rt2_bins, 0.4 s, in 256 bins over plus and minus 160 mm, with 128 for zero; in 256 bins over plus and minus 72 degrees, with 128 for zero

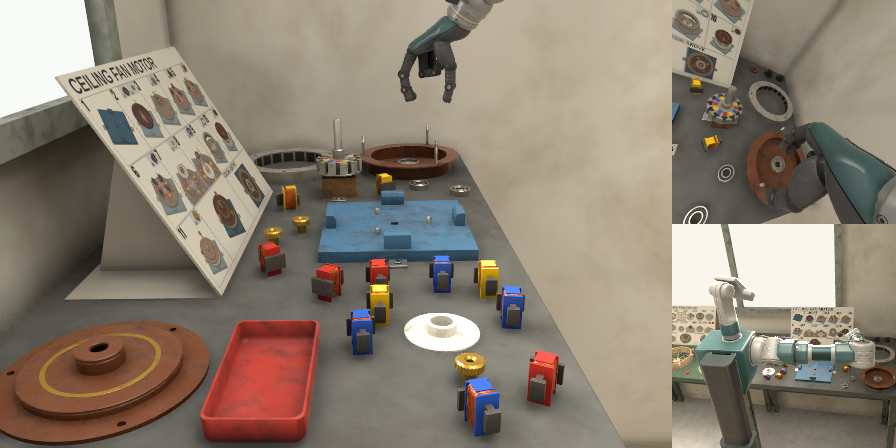R 471 -523 162, -1 1 -100, 84 -55 -1, 57, tips 15 11 125, 24 83 126, 6 83 125, -10 41 66, -21 39 60. Base. Camera 599 619 332, 4 -94 -34, -100 -3 -4

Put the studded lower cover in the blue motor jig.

0 144 77 63 128 128 113 102 128 128 128 128 128 128 128 128 128 128 128 128 128 128 128 128 128 128
